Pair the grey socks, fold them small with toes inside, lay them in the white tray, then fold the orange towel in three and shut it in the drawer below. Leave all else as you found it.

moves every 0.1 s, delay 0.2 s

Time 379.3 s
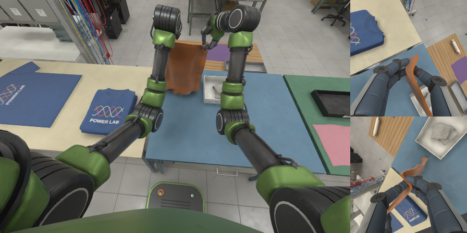C559 R537597404484590540553542426000t500493645i512502646m488503646e555620309 L488600409471586541562484577000t500508645i512494647m488495647e472620315

R495545451494500499500 L495544453493503500500
R495545451494500499500 L495545452493503499500
R495545451494499499500 L495544453493503499500
R495545451494499499500 L495544453493502499500
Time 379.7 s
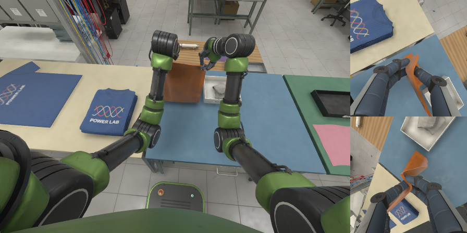C559 R535613387485593534554536424000t500493645i512502646m488503646e554633295 L486616393472589535564490576000t500507645i512494647m488495647e468632303

R496545451494500499500 L495544453493503500500
R496545452494500499500 L495544453493503500500
R495545452494500499500 L495544453493503499500
R495545452494500499500 L495544453493503499500
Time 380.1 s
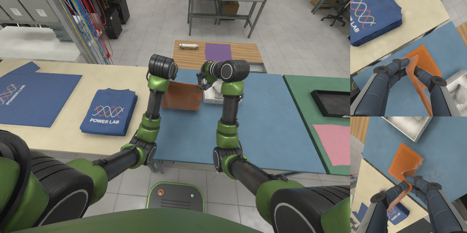C559 R533629371486595527554531422000t500493645i512502646m488503646e554644278 L485632377474592529566496575000t500507645i512494647m488495647e463643288

R495545451494500499500 L495544453493503499500
R496544451494500500500 L495544453493503499500
R495542450494499500500 L495542452493502499500
R495538448494499499500 L495538450494502499500
